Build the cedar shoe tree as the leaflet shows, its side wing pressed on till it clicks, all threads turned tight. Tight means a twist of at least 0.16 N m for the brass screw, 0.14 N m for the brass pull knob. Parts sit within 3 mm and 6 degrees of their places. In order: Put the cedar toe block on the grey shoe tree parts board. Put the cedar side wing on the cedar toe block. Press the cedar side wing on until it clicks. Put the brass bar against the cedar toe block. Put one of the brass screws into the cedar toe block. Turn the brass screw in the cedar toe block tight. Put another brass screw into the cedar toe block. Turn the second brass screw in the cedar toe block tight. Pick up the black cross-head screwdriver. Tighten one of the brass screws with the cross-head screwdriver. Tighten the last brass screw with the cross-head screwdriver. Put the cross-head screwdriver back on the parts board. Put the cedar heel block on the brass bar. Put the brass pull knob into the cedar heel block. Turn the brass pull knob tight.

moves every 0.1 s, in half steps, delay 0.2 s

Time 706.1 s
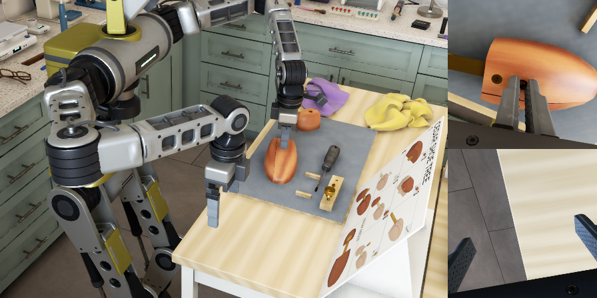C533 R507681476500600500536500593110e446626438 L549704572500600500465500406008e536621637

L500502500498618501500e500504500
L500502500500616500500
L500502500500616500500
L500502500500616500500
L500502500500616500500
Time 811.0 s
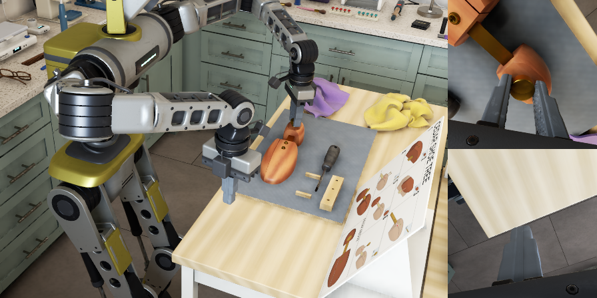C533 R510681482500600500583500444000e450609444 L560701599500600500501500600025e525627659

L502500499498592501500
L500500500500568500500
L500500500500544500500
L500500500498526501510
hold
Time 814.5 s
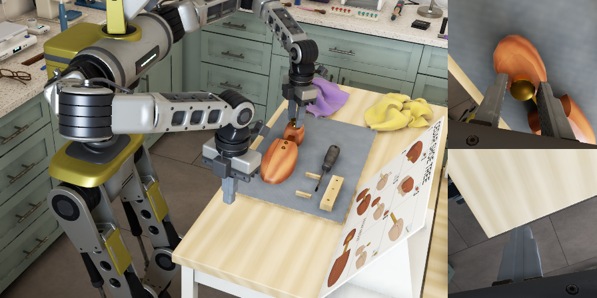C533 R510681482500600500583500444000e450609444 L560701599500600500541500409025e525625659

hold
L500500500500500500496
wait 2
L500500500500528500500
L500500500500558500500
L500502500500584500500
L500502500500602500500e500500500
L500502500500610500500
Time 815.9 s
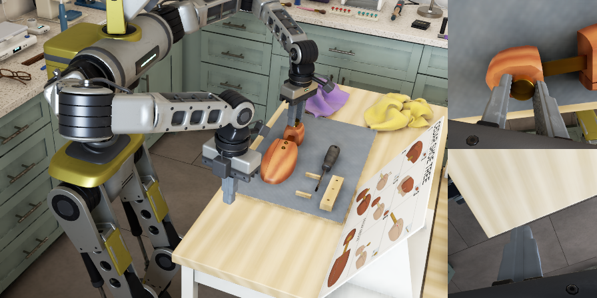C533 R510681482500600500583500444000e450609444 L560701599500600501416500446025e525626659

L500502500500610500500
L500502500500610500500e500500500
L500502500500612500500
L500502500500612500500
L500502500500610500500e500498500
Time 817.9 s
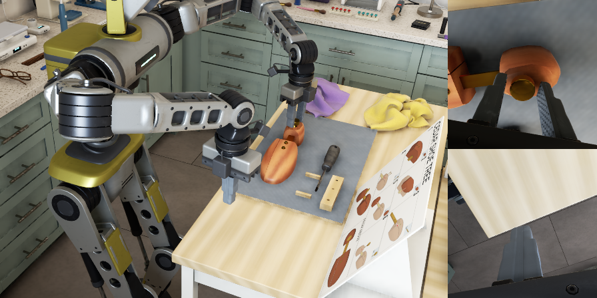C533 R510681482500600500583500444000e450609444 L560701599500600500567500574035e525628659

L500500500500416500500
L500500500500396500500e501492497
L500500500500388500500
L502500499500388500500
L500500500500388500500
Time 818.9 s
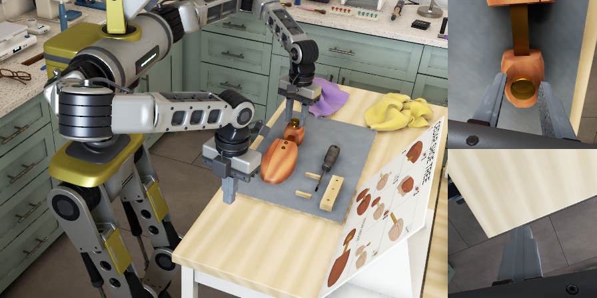C533 R510681482500600500583500444000e450609444 L560701599500600501410499543035e525627659

L499500498499388498500
L500500500500388500500
L500500500500386500500e501492497
L500500500500386500500
L500500500500388500500
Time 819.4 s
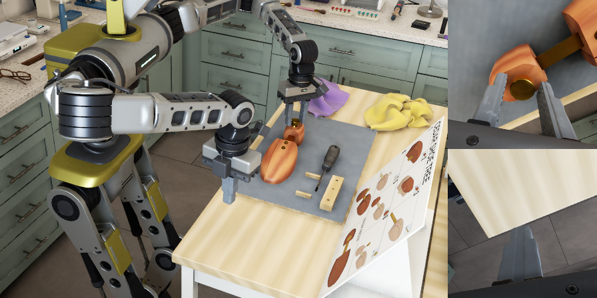C533 R510681482500600500583500444000e450609444 L560701599500600500413500451035e525627659

L500500500500388500500
L500500500500388500500
L500500500500390500500e501492497
L500500500500408500500
L500500500500430500500
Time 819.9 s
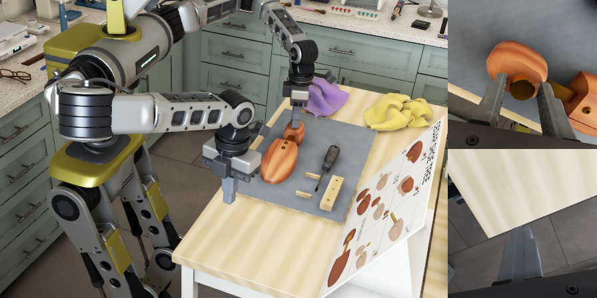C533 R510681482500600500583500444000e450609444 L560701599500600500510500401035e525626659

L500500500500456500500
L500500500500476500479
L500500500500490500500
hold
hold
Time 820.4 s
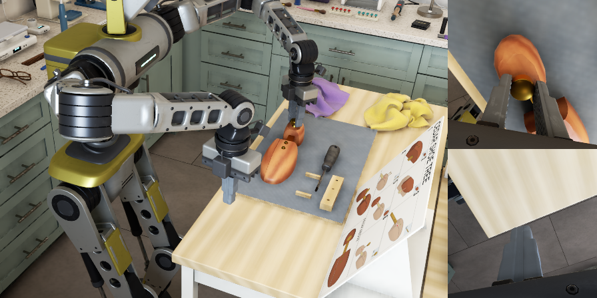C533 R510681482500600500583500444000e450609444 L560701599500600500547500412024e525625659

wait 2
L500504500500526500500
L500508500500554500500
L500508500500570500500
L500510500500572500500
L500510500500564500500e502498496
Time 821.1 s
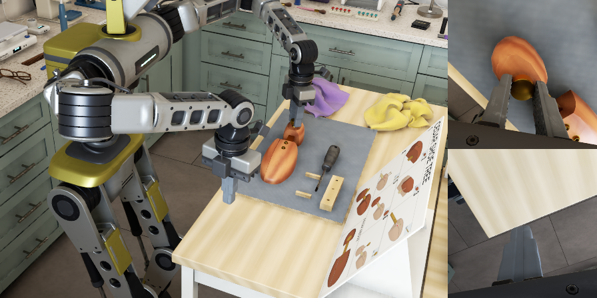C533 R510681482501600500583500444000e450609444 L560701599500600500516500401024e525626659

L500510500500556500500
L500510500500548500500
L500510500500542500500
L500508500501536502500
L498508501501530502500
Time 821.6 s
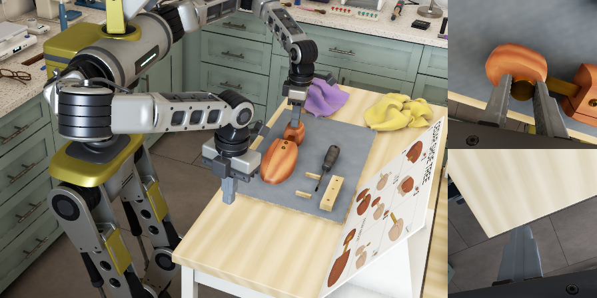C533 R510681482500600500583500444000e450609444 L560701599500600500468500405024e525626659

L500508500500524500500
L498508501500518500500
hold
hold
R500500500500500500540 L497504499
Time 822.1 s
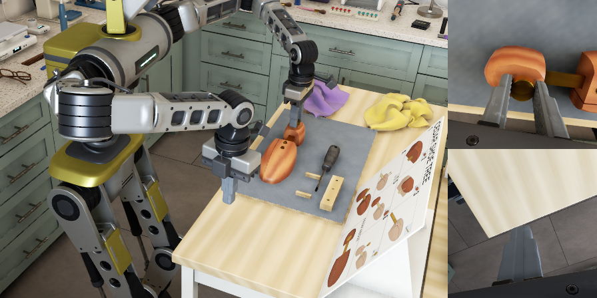C533 R510681482500600500583500444000e450609444 L560701599501600500452500412024e525626659

R500500500500500500540 L496500500501500502500
R500500500500500500540 L496500500501498502500
R500500500500500500516 L496500500499496503500
L496500500498496501500
L496500500500496500522
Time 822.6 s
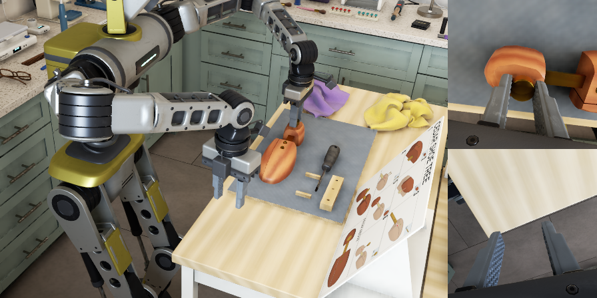C533 R510681482500600500583500444050e450609444 L560701599500600500454500411024e525626659

hold
hold
hold
L500498500
L500486500
L500468500
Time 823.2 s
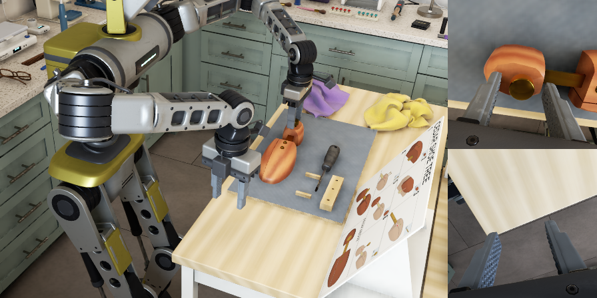C533 R510681482500600500583500444050e450609444 L559701599500600500455500410046e524626659

L502446499
L502430499500502500524
L501426502500504500500e490472503
L503428501500506500500
L503442501501506502500
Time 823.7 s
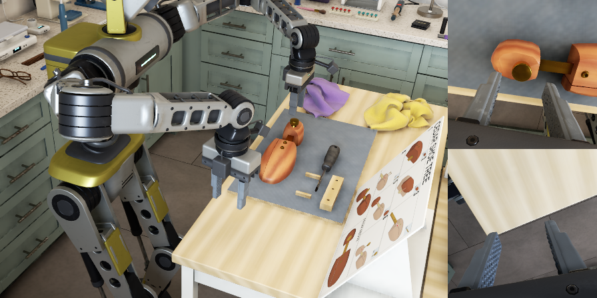C533 R510681482500600500583500444050e450609444 L559688599500600500455500411061e523624660

L502462499501504502500
L502482499500502500500
hold
hold
hold
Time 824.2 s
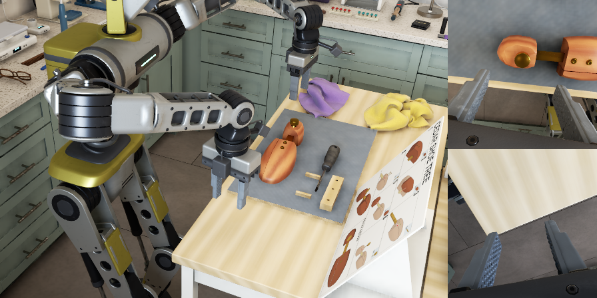C533 R510681482500600500583500444050e450609444 L560677599500600500451500413070e522619660

hold
hold
hold
hold
hold
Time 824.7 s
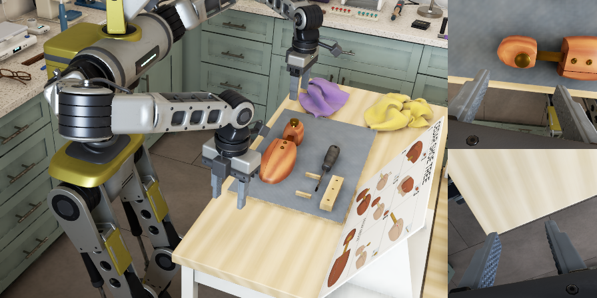C533 R510681482500600500583500444050e450609444 L560677599500600500451500413070e522619660

hold
hold
hold
hold
hold
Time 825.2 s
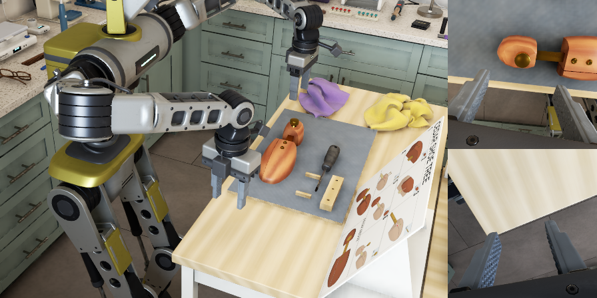C533 R510681482500600500583500444050e450609444 L560677599500600500451500413070e522619660

done
